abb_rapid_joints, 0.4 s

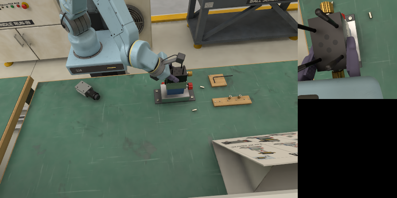R joints -40 32 -4 108 66 42 52, 447 430 145, 0 70 -72, 100 0 0, 46. Torso joints 473. Base. Camera 873 330 654, -56 -1 -83, 6 100 -5
MoveAbsJ [-40.1,32.5,-3.6,107.6,66.5,42.3,52.2], vmax, fine, tool0;
g_MoveTo 45.7;
Set_torso [473.0];
Set_base [0.0,0.0,0.0];

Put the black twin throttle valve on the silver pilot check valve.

MoveAbsJ [-40.1,32.5,-3.6,107.6,66.4,42.3,52.3], vmax, fine, tool0;
g_MoveTo 59.9;
